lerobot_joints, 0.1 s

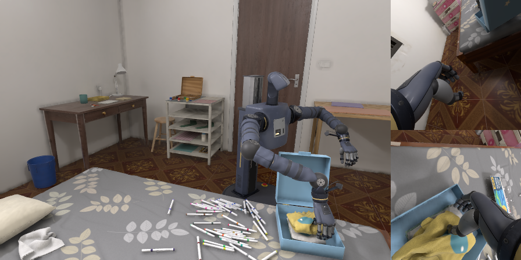R joints 80 54 -100 85 67 -63 67, 577 -343 79, -28 14 -95, 85 -43 -31, 51, tips 15 14 124, 21 80 125, 4 80 125, -13 80 121, -27 83 110. L joints 49 85 -62 128 77 -39 4, 431 271 177, 6 -6 -100, -77 64 -9, 34, tips 15 -23 124, 21 -71 125, 4 -72 125, -13 -72 122, -28 -74 109. Torso joints 370. Base. Camera 933 -1333 791, -75 60 -28, 62 78 0
{"right_j1.pos": 79.9, "right_j2.pos": 53.8, "right_j3.pos": -99.7, "right_j4.pos": 85.0, "right_j5.pos": 67.1, "right_j6.pos": -63.2, "right_j7.pos": 66.7, "right_grip.pos": 53, "right_thumb_x.pos": 14.9, "right_thumb_y.pos": 14.0, "right_thumb_z.pos": 124.4, "right_index_x.pos": 21.4, "right_index_y.pos": 79.8, "right_index_z.pos": 125.4, "right_middle_x.pos": 4.1, "right_middle_y.pos": 79.7, "right_middle_z.pos": 125.2, "right_ring_x.pos": -12.8, "right_ring_y.pos": 80.5, "right_ring_z.pos": 121.4, "right_little_x.pos": -27.3, "right_little_y.pos": 82.8, "right_little_z.pos": 109.6, "left_j1.pos": 48.5, "left_j2.pos": 85.4, "left_j3.pos": -62.2, "left_j4.pos": 127.8, "left_j5.pos": 76.8, "left_j6.pos": -39.3, "left_j7.pos": 4.2, "left_grip.pos": 35, "left_thumb_x.pos": 14.8, "left_thumb_y.pos": -22.8, "left_thumb_z.pos": 124.4, "left_index_x.pos": 21.5, "left_index_y.pos": -71.2, "left_index_z.pos": 125.0, "left_middle_x.pos": 4.1, "left_middle_y.pos": -71.7, "left_middle_z.pos": 125.4, "left_ring_x.pos": -12.8, "left_ring_y.pos": -72.1, "left_ring_z.pos": 121.6, "left_little_x.pos": -27.8, "left_little_y.pos": -74.0, "left_little_z.pos": 109.0, "t1.pos": 370.3, "forward.pos": 0.0, "left.pos": 0.0, "turn_left.pos": 0.0}

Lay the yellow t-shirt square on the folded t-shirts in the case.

{"right_j1.pos": 79.3, "right_j2.pos": 53.8, "right_j3.pos": -99.8, "right_j4.pos": 85.2, "right_j5.pos": 66.6, "right_j6.pos": -62.7, "right_j7.pos": 67.2, "right_grip.pos": 53, "right_thumb_x.pos": 15.5, "right_thumb_y.pos": 14.0, "right_thumb_z.pos": 124.4, "right_index_x.pos": 21.4, "right_index_y.pos": 80.0, "right_index_z.pos": 125.4, "right_middle_x.pos": 4.1, "right_middle_y.pos": 79.9, "right_middle_z.pos": 125.2, "right_ring_x.pos": -12.7, "right_ring_y.pos": 80.7, "right_ring_z.pos": 121.4, "right_little_x.pos": -27.2, "right_little_y.pos": 82.8, "right_little_z.pos": 109.6, "left_j1.pos": 48.5, "left_j2.pos": 85.4, "left_j3.pos": -62.2, "left_j4.pos": 127.8, "left_j5.pos": 76.8, "left_j6.pos": -39.4, "left_j7.pos": 4.2, "left_grip.pos": 35, "left_thumb_x.pos": 15.0, "left_thumb_y.pos": -23.4, "left_thumb_z.pos": 124.4, "left_index_x.pos": 21.5, "left_index_y.pos": -71.3, "left_index_z.pos": 124.9, "left_middle_x.pos": 4.2, "left_middle_y.pos": -71.5, "left_middle_z.pos": 124.7, "left_ring_x.pos": -12.8, "left_ring_y.pos": -72.2, "left_ring_z.pos": 121.6, "left_little_x.pos": -27.8, "left_little_y.pos": -74.1, "left_little_z.pos": 109.0, "t1.pos": 370.3, "forward.pos": 0.1, "left.pos": 0.0, "turn_left.pos": 0.0}
